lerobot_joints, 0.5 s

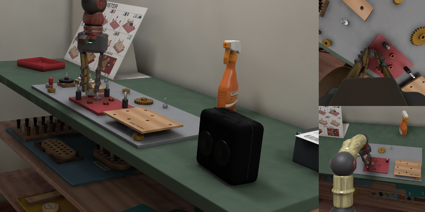R joints -14 12 29 90 0 50 -37, 582 140 64, 0 0 -100, 79 -62 0, 25. Torso joints 294. Base. Camera 68 -1362 435, 44 86 -26, 89 -44 7
{"j1.pos": -14.2, "j2.pos": 11.7, "j3.pos": 29.1, "j4.pos": 89.5, "j5.pos": -0.2, "j6.pos": 49.7, "j7.pos": -37.4, "grip.pos": 19, "t1.pos": 294.0, "forward.pos": 0.0, "left.pos": 0.0, "turn_left.pos": 0.0}

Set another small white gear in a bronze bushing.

{"j1.pos": -15.2, "j2.pos": 10.7, "j3.pos": 26.7, "j4.pos": 88.0, "j5.pos": -0.2, "j6.pos": 54.6, "j7.pos": -36.4, "grip.pos": 19, "t1.pos": 294.1, "forward.pos": -0.2, "left.pos": 0.2, "turn_left.pos": 0.0}
